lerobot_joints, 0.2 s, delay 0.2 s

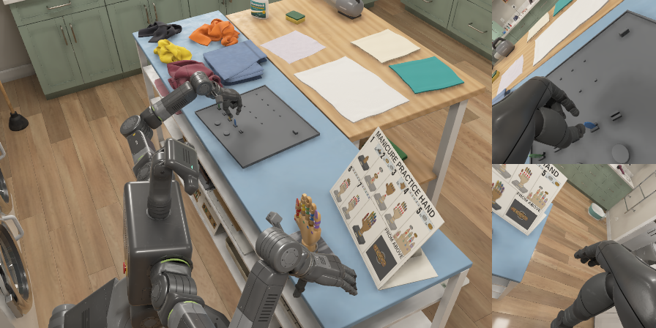R joints 157 69 -87 94 -82 108 -154, 411 -398 323, 0 0 -100, 100 0 0, 96, tips 15 -12 123, 21 106 124, 4 106 125, -13 107 122, -28 104 102. L joints 138 104 -101 97 78 -73 10, 419 622 71, 8 2 -100, -95 -30 -8, 5, tips 15 -33 125, 16 -61 125, 7 -43 74, -10 -40 66, -22 -39 59. Torso joints 145. Base. Camera 146 -986 1296, 14 72 -68, 97 -24 -5
{"right_j1.pos": 156.6, "right_j2.pos": 69.4, "right_j3.pos": -86.9, "right_j4.pos": 94.0, "right_j5.pos": -82.5, "right_j6.pos": 108.0, "right_j7.pos": -153.9, "right_grip.pos": 100, "right_thumb_x.pos": 15.0, "right_thumb_y.pos": -12.1, "right_thumb_z.pos": 123.1, "right_index_x.pos": 21.1, "right_index_y.pos": 105.7, "right_index_z.pos": 124.2, "right_middle_x.pos": 4.0, "right_middle_y.pos": 106.3, "right_middle_z.pos": 125.3, "right_ring_x.pos": -12.5, "right_ring_y.pos": 106.7, "right_ring_z.pos": 121.6, "right_little_x.pos": -28.1, "right_little_y.pos": 104.4, "right_little_z.pos": 102.2, "left_j1.pos": 138.3, "left_j2.pos": 103.8, "left_j3.pos": -100.7, "left_j4.pos": 97.1, "left_j5.pos": 77.6, "left_j6.pos": -73.4, "left_j7.pos": 9.7, "left_grip.pos": 5, "left_thumb_x.pos": 14.8, "left_thumb_y.pos": -32.6, "left_thumb_z.pos": 124.5, "left_index_x.pos": 15.6, "left_index_y.pos": -61.3, "left_index_z.pos": 125.3, "left_middle_x.pos": 6.7, "left_middle_y.pos": -43.2, "left_middle_z.pos": 73.8, "left_ring_x.pos": -9.7, "left_ring_y.pos": -40.0, "left_ring_z.pos": 66.0, "left_little_x.pos": -21.6, "left_little_y.pos": -38.9, "left_little_z.pos": 59.3, "t1.pos": 145.4, "forward.pos": 0.0, "left.pos": 0.0, "turn_left.pos": 0.0}

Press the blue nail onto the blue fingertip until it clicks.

{"right_j1.pos": 156.6, "right_j2.pos": 69.4, "right_j3.pos": -86.9, "right_j4.pos": 94.0, "right_j5.pos": -82.5, "right_j6.pos": 108.1, "right_j7.pos": -153.9, "right_grip.pos": 100, "right_thumb_x.pos": 14.9, "right_thumb_y.pos": -12.0, "right_thumb_z.pos": 123.1, "right_index_x.pos": 21.1, "right_index_y.pos": 105.6, "right_index_z.pos": 124.3, "right_middle_x.pos": 3.9, "right_middle_y.pos": 106.3, "right_middle_z.pos": 125.3, "right_ring_x.pos": -12.6, "right_ring_y.pos": 106.7, "right_ring_z.pos": 121.6, "right_little_x.pos": -28.2, "right_little_y.pos": 104.3, "right_little_z.pos": 102.2, "left_j1.pos": 138.1, "left_j2.pos": 104.0, "left_j3.pos": -100.8, "left_j4.pos": 97.1, "left_j5.pos": 77.4, "left_j6.pos": -72.8, "left_j7.pos": 9.7, "left_grip.pos": 5, "left_thumb_x.pos": 15.0, "left_thumb_y.pos": -32.5, "left_thumb_z.pos": 124.3, "left_index_x.pos": 15.5, "left_index_y.pos": -61.3, "left_index_z.pos": 125.3, "left_middle_x.pos": 6.6, "left_middle_y.pos": -43.3, "left_middle_z.pos": 73.6, "left_ring_x.pos": -9.7, "left_ring_y.pos": -39.9, "left_ring_z.pos": 65.9, "left_little_x.pos": -21.4, "left_little_y.pos": -38.9, "left_little_z.pos": 59.3, "t1.pos": 145.4, "forward.pos": -0.1, "left.pos": -0.1, "turn_left.pos": 0.0}
